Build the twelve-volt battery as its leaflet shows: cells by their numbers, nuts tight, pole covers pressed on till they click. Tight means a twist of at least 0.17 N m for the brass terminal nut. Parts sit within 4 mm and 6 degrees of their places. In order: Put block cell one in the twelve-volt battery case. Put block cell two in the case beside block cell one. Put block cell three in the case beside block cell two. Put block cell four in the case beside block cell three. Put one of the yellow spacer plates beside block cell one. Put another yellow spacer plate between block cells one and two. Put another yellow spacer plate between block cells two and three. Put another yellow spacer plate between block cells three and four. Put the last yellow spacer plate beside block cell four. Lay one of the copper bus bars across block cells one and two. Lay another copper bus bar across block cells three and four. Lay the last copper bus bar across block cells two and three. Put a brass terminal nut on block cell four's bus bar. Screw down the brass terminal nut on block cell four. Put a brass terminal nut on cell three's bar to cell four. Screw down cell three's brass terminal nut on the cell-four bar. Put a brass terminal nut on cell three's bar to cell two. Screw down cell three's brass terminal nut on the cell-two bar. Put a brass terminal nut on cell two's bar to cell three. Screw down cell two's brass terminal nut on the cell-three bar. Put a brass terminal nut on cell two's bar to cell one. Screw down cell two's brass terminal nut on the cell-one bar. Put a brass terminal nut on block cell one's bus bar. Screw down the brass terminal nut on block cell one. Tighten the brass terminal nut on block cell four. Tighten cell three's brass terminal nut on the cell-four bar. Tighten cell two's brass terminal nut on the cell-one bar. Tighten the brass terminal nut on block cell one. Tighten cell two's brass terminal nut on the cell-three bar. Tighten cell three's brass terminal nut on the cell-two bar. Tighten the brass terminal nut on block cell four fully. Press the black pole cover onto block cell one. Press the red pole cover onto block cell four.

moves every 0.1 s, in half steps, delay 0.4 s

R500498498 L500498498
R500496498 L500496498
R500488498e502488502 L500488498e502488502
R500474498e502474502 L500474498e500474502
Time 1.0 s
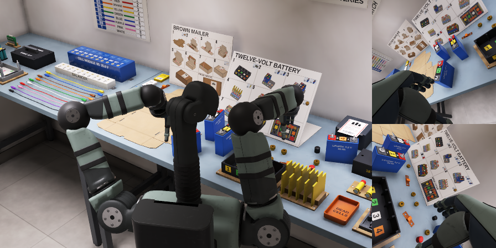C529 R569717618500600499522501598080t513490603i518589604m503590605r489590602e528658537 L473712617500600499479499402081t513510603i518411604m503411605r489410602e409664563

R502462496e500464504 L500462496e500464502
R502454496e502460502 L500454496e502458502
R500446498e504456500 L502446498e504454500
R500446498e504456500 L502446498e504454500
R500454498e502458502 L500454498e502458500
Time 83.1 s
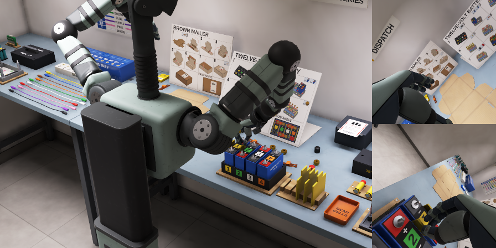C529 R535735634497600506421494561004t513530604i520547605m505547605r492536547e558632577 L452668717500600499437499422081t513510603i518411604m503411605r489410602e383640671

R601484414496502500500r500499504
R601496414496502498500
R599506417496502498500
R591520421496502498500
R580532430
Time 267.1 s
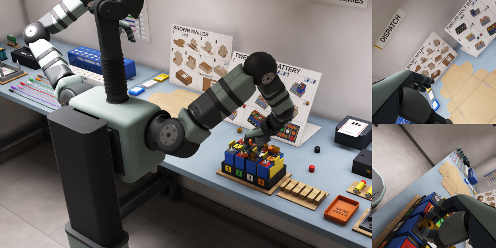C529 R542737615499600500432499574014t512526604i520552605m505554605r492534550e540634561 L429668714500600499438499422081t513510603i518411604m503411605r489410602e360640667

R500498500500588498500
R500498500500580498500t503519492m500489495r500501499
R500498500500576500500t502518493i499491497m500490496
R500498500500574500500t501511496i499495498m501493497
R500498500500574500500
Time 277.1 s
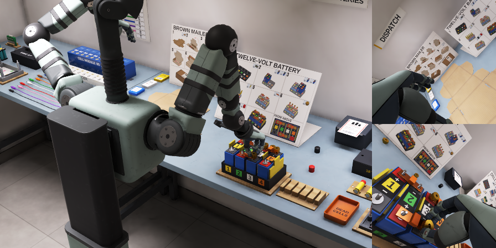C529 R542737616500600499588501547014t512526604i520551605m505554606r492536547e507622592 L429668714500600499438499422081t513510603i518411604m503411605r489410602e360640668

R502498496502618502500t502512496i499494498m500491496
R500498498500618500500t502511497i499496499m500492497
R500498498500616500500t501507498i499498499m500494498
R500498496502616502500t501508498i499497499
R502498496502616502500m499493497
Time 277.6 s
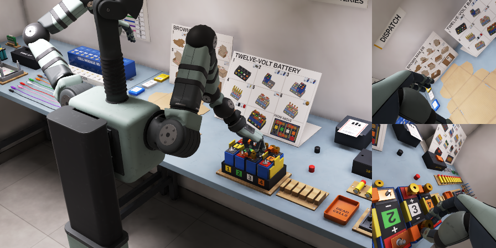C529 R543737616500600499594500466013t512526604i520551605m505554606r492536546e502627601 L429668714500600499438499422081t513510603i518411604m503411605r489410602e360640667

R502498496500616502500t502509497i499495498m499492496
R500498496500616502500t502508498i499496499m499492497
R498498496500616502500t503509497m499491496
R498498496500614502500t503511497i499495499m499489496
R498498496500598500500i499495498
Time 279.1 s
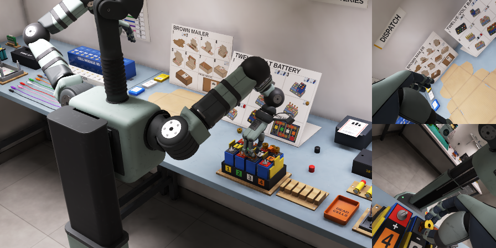C529 R543737615499600499418499442013t513527604i520550605m506555606r492536546e539648588 L429668714500600499438499422081t513510603i518411604m503411605r489410602e360640667

Rt499496500i500504500m499504500
Rt501493500i500509500m499505499r500499504
Rt502494500i500510500m500504499
Rt503496500i499506500r500500505
Ri499502500r500499505
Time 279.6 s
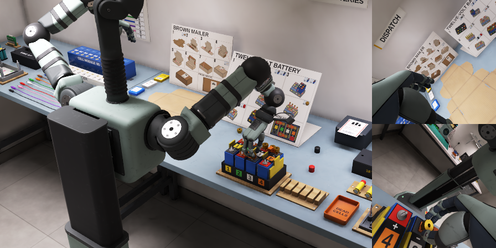C529 R543736615499600499418499443019t509524604i521553605m505558607r492536546e540648587 L429668714500600499438499422081t513510603i518411604m503411605r489410602e360640667

Ri499499500
R500492498500498500500t501500500m500499500r500499503
R500474498500494500500r500499502
R504464504500478500500
R510466517500446500500
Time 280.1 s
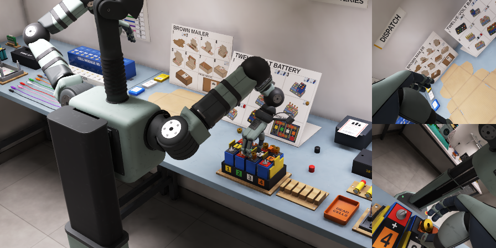C529 R543737616499600499418499442031t512518604i520561605m505561606r492535553e540648587 L429668714500600499438499422081t513510603i518411604m503411605r489410602e360640667

R517474529500418500500
R520478538500402500500
R524480540500396500500
R528484542500396498500
R530490543500396498500
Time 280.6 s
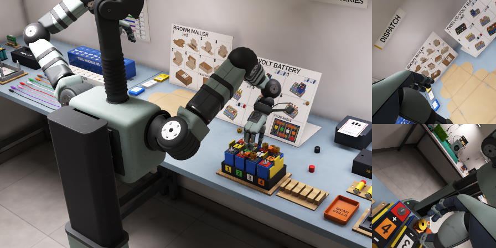C529 R546729619499600499445499417030t512518604i520561605m505561606r492534555e525642600 L429668714500600499438499422081t513510603i518411604m503411605r489410602e360640667

R535496551502394500500
R538506561502402500500e473506513
R545528570500414500500e508532517
R542554566500434500500e530552521
R532580545500462500500e534568525
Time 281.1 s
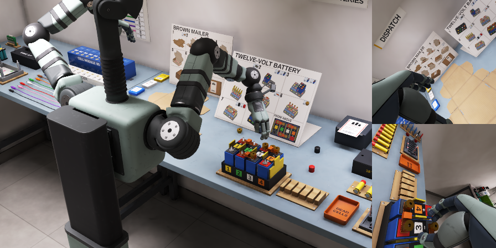C529 R554726632500600499537499407030t512518604i520561605m505561606r492534555e502640612 L428668714500600499438499422081t513510603i518411604m503411605r489410602e360640667

R520590524502486500500
R509582507
R500566498
R498556496
R500542496
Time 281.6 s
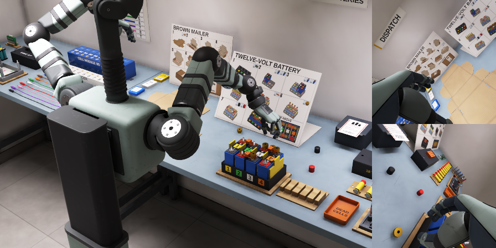C529 R563742647499600499578500437030t512518604i520561605m505561606r492534555e507653618 L429668714500600499438499422081t513510603i518411604m503411605r489410602e360640667

R500522496
hold
hold
R500498496
hold
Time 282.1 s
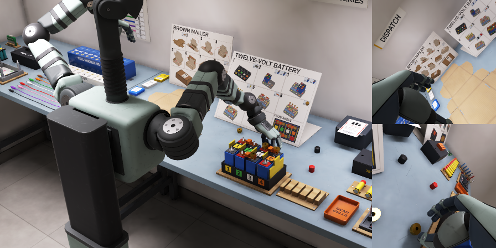C529 R563755647500600499578500437030t512518604i520561605m505561606r492534555e509663620 L428668714500600499438499422081t513510603i518411604m503411605r489410602e359640667

hold
R502498496
hold
R502498496
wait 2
R498520498t500499500i500501500m500501500
R498540498
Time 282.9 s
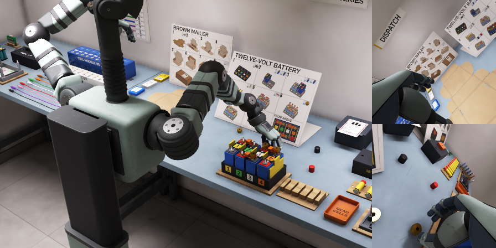C529 R563755647500600500577500437030t512518604i520561605m505561606r492534555e509663620 L428668714500600499438499422081t513510603i518411604m503411605r489410602e360640667

R498542498
R500532498500498500500
R500518496
hold
hold
hold
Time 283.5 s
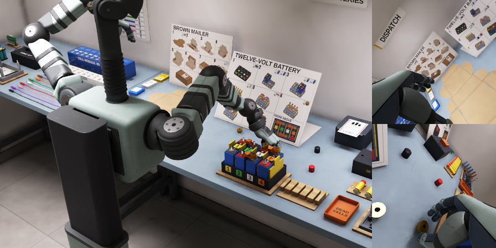C529 R563762647500600500577500437031t512517604i520561605m505561606r492534555e510668621 L428668714500600499438499422081t513510603i518411604m503411605r489410602e360640667

Rt500502500i500499500m500498500
Rt500505500i500496500m500494499
Rm500494500
Rt500505500i500496500m500495500
Rt500504500i500496500m500495500
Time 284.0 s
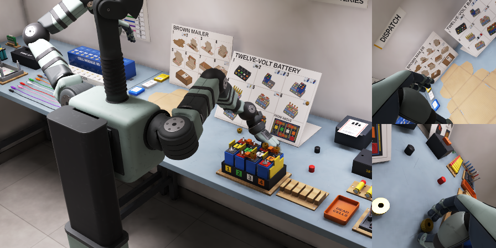C529 R563764647500600499578500437032t512517604i520562605m505561606r492534555e510670621 L428668714500600499438499422081t513510603i518411604m503411605r489410602e360640667

Rt500504500i500496500m500495500
Rt500504500i500496500m500495500
Rt500499500i500496500m500500499
Ri500496500
Ri500496500
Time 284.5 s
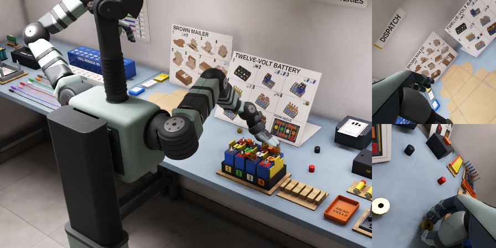C529 R563764647500600499578500437019t512523604i520556605m505554605r492534555e510670621 L428668714500600499438499422081t513510603i518411604m503411605r489410602e360640667

hold
Rt501507499i500499500m500498500
Rt501509498i499499499m500497499r500500498
hold
R500494496t501508498i499496499m500496499r500500497
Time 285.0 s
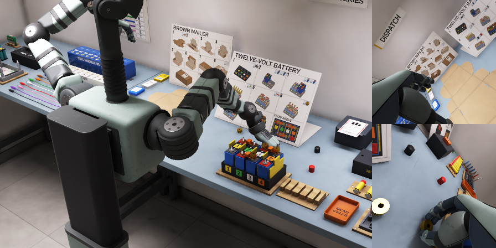C529 R563764647500600499578500437018t512522605i520551605m505554605r492534555e510670621 L428668714500600499438499422081t513510603i518411604m503411605r489410602e360640667

R502470496t500508498i500495499
R502442498t500510497i500494498m499494498r500500498
R500418496500498500500t500510498r500500498
R495406494500488500500r500500498
R491408487500456500500i499496499m500495498r500500498e493398463
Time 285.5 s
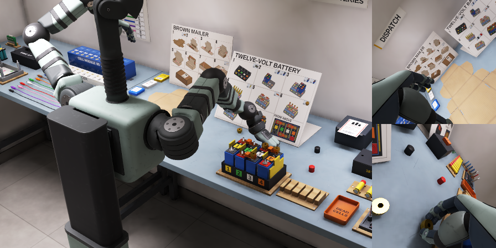C529 R563762647500600499578500437015t513525604i520552605m506553605r492534552e510668621 L429668714500600499438499422081t513510603i518411604m503411605r489410602e360640667

R484416483500422500500e491382445
R480432480500404500500t501511497r500501498e490388435
R478448478500398500500t501512496i499495498m500494497
R476462478500398500500t501513496i499494498m500493497r500501498
R478470478500396500500t501514496
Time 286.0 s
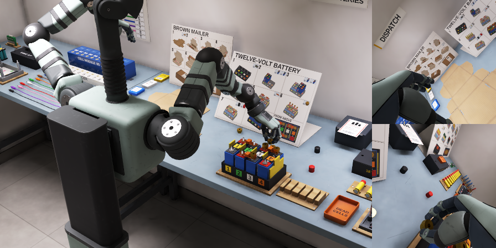C529 R561739645500600499594500465014t512525605i520551605m505553605r492534550e507643612 L428668714500600499438499422081t513510603i518411604m503411605r489410602e360640667

R480474478500396502500r500501499
R482476480500396500500
R480480480500396500500
R480482478500394500500
R480484478500394500500
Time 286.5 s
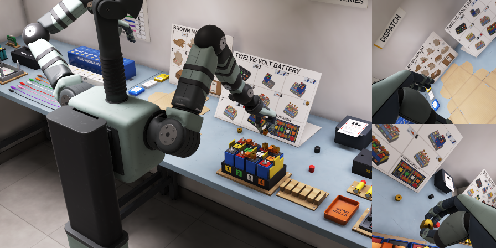C529 R555729640499600500583501556013t512525604i520550605m505553605r492535547e511623591 L428668714500600499438499422081t513510603i518411604m503411605r489410602e360640668

R480486480500394500500
R480488480500394500500
R480490480500394500500
R480490480500394500500
R478492480500394500500
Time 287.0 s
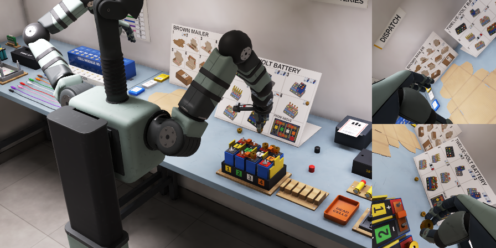C529 R549724635499600500500500600013t512525604i520550605m505553605r492536547e527623571 L429668714500600499438499422081t513510603i518411604m503411605r489410602e360640668

R478494480500396500500
R478496480500396500500
R478496480500396500500
R478498480500396500500
R478502480500394498500t501509497i499496498m500495498r499501500
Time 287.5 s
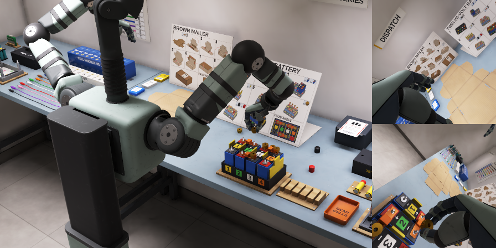C529 R544721631499600500417499555013t512525604i520550605m505553605r492536547e534631576 L429668714500600499438499422081t513510603i518411604m503411605r489410602e360640668

R478504480498396498500
R476508482498396500500i499496499
R478514482500400500500
R480526484500416500500
R485538487500440500500
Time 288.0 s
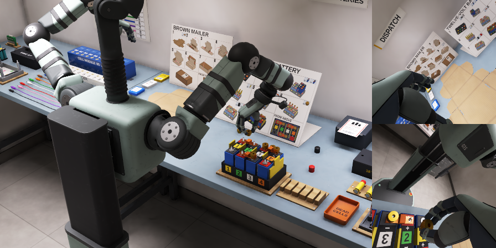C529 R539721626499600500408499461014t513525604i520550605m505553605r491536547e528637592 L429668714500600499438499422081t513510603i518411604m503411605r489410602e360640667

R493546491500468500500
R499544494500488500500
R504528496
hold
hold
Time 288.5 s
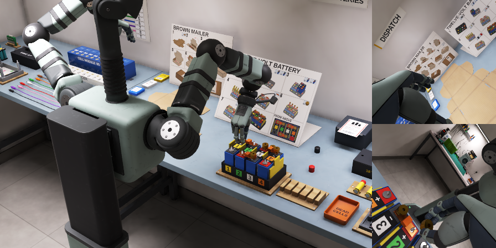C529 R534729623499600499451499413014t513525604i520551605m505553605r491537547e507643613 L428668714500600499438499422081t513510603i518411604m503411605r489410602e360640667

hold
hold
hold
R499502494
R497506494
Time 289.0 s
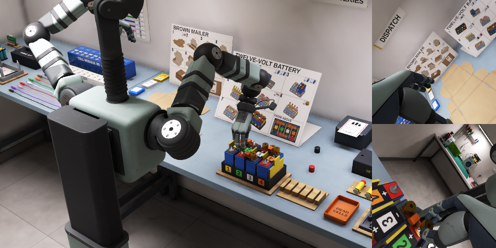C529 R535733623499600499452499412014t513525604i520551605m505553605r491537547e506646614 L428668714500600499438499422081t513510603i518411604m503411605r489410602e360640667

hold
R498504496
R500506496
R500508496
hold
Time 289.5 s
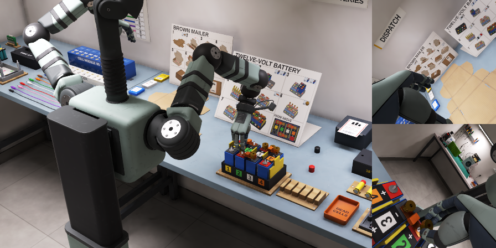C529 R534734623499600499452499413014t513525604i520551605m505553605r491537547e506646615 L429668714500600499438499422081t513510603i518411604m503411605r489410602e360640667

R500502496
hold
hold
hold
R500502496500504500500i498495498m500494497
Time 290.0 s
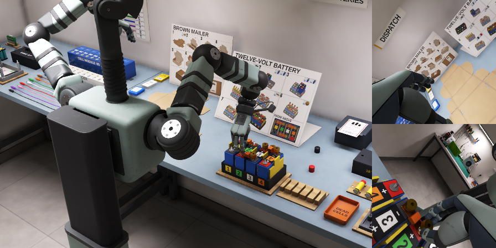C529 R534735622499600499452499413014t513525604i520551605m505553605r491537547e505647615 L429668714500600499438499422081t513510603i518411604m503411605r489410602e360640667

R500506496500510500500t500511497
R500504496500526500500
R500502498500544500500m499494498
R500500498502572500500t500513496i499495498
R500500498502598500500t501514496i499494498m499493498
R500500498500612500500e577472421
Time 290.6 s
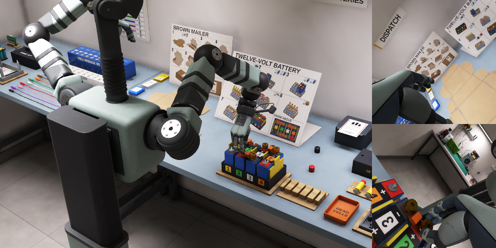C529 R534736622499600499443499418014t513524604i519550605m506552604r491537547e509647614 L428668714500600499438499422081t513510603i518411604m503411605r489410602e360640667

R498500498500614500500m500492497
R498500500500614500500t501515495i499492497m500491496
R500500500502614500500t501510497i500495498m500493497
R500500500502614500500
R502500500500614500500t501511497i499495499m500494498
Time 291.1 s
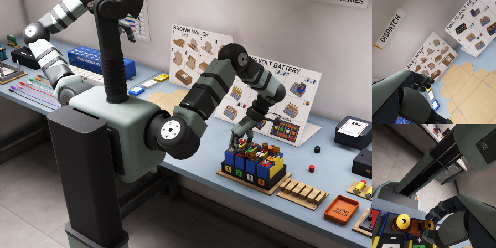C529 R534736622499600499400499491014t512525604i519551605m505553605r491537547e527640597 L429668714500600499438499422081t513510603i518411604m503411605r489410602e359640667

R502500500500612500500t501512497
R502500500502612500500
R502500500502612500500
R504500500500610500500t501514496i499494498m500492497
R504500498500600500500t502515495i499493497e434478542
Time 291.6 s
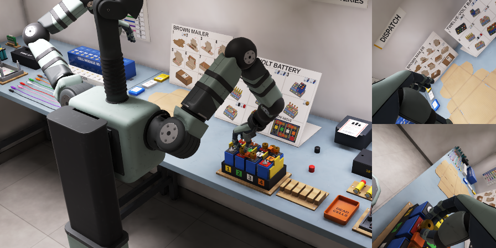C529 R533736623499600499443500582014t512525604i520550605m505552605r491537547e528629582 L428668714500600499438499422081t513510603i518411604m503411605r489410602e360640668

R504500498500590498500t502516495i499492497m500491496
R502500498500582500500
R502500498502578500500e397500564
R502500496502578500500t501512497i498494498m499493497e412504546
R502500496500578500500t501511497i498495498e429506535
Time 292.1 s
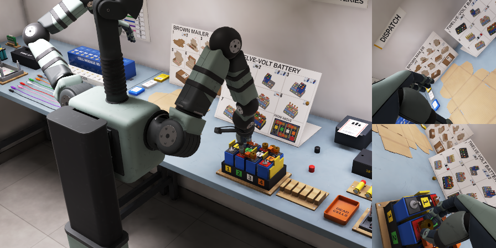C529 R533737623499600500528501596013t512525604i520551605m505553605r491537547e519623584 L428668714500600499438499422081t513510603i518411604m503411605r489410602e360640668

R504500496500584500500t501513496i498494498m499492497e454510526
R504500496500592500500t501515496i498493498e488512519
R504500496502600500500t501516495i499492497m500491496e529518513
R503500494502608500500e554526515
R503500494500614500500
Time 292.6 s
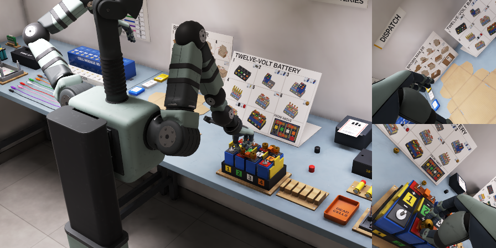C529 R534737623499600499584501554014t512525604i520551605m505552605r491537547e494622598 L428668714500600499438499422081t513510603i518411604m503411605r489410602e360640668

R501500494500616500500t502516495e523538530
R499498494500616498500
R501500494500614500500
R499500494500612502500
R499498494500612502500
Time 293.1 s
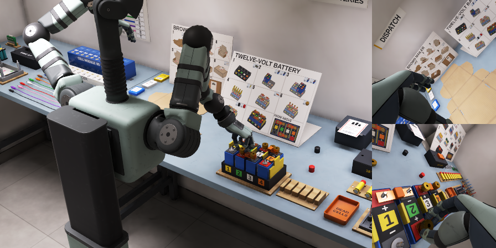C529 R534737623499600500592500461013t512525604i520550604m505552604r491537547e499627602 L429668714500600499438499422081t513510603i518411604m503411605r489410602e360640668

R499500494500614500500t503516495i498494498
R498500496500614500500t502511497i498496499m500494498
R498500496500612502500t502513497
R498500496500610502500t502511497
R498500496500612502500
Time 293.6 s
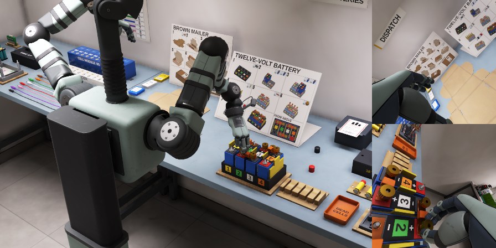C529 R534737622500600500500500400013t512525604i520550604m505552604r491537547e515640606 L429668714500600499438499422081t513510603i518411604m503411605r489410602e360640667

R498500498500610500500
R500500498500580500500t501513496
R500498496500536500500t500514496i499494498m499493497
Rt501515496i499493498m499492497
Rt502515495m499491496
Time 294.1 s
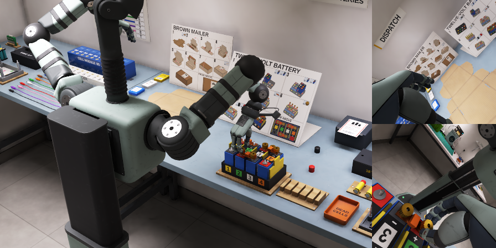C529 R534737623499600500414499450014t513525605i519551605m506552605r491537547e542652587 L429668714500600499438499422081t513510603i518411604m503411605r489410602e360640667

hold
Rt502513496i499494498m500492497
R500498498t501509498i499496499m500495498
R502496500500498500500t500502500i500499500m500499500
R502496500500494500500t500499500i500501500m499500500
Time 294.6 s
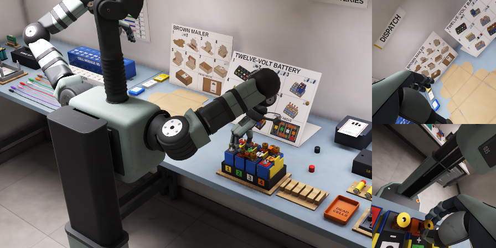C529 R534737623499600499407499464014t512525604i519550605m505552605r491537547e546655581 L428668714500600499438499422081t513510603i518411604m503411605r489410602e360640667

R502496500500486500500m500500499
R502498498500468500500t500499499i500500499m500500499
R500500498500432500500t500499500i500500499m500500499
R498500500502400500500t500496500i500503500m500503500
R498498500500386498500t500496500i499504500m500504500
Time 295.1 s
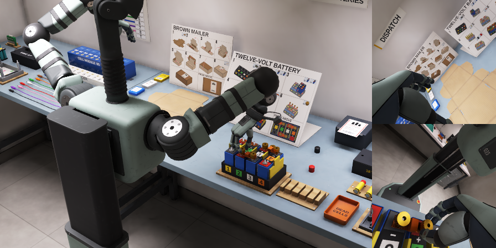C529 R534736623499600499409499459017t512524605i520553606m505554605r491537547e544654584 L429668714500600499438499422081t513510603i518411604m503411605r489410602e360640667

R498498498500384498500i499503500m500504500
R500498496500384500500m500501500
R501500494500386500500i500502500r500499502
R501500494500386500500i501501500r500499504
R498500498500384500500t500501500r500499504e432456498
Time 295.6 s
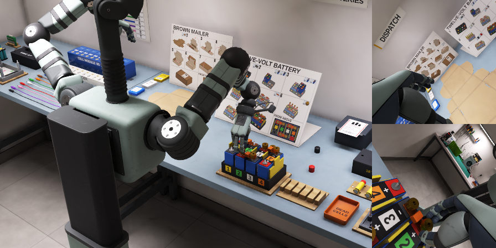C529 R534736623500600499472499404024t512520604i519556605m505558605r491537547e521643605 L428668714500600499438499422081t513510603i518411604m503411605r489410602e360640667

R498500498500384500500r500499505
R498498498500384500500
R500498498500386500500m500501500r501499503e497468468
R502500498502386500500r501499502
R502500498502386500500
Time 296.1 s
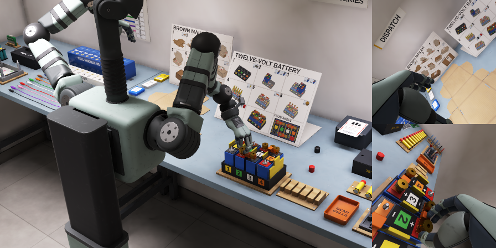C529 R534736623500600499563499423025t512520604i520558605m505558605r491535551e505634607 L429668714500600499438499422081t513510603i518411604m503411605r489410602e360640667

R500498498502390500500e553478445
R498498498502404500500r500500501
R500500498502416500500
R502500498500422498500
R502498498500426498500
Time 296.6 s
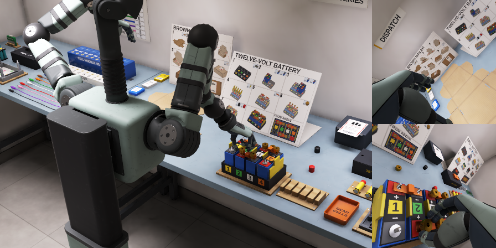C529 R534736622500600499598501518025t512520604i520558605m505559605r492534555e503625598 L429668714500600499438499422081t513510603i518411604m503411605r489410602e360640667

R502498496500428500500
R502498496500426500500
R502500496500418498500
R500500498500410498500
R500500500500400500500
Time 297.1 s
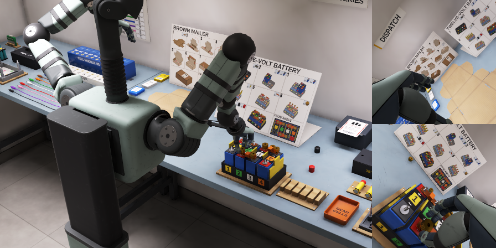C529 R533736623499600500559501580025t512521604i520558605m505559605r492534556e527625574 L429668714500600499438499422081t513510603i518411604m503411605r489410602e360640668

R500498498500392500500
R500498498500386498500
R500500498500384500500
R498500498500384500500
R498500496500384500500
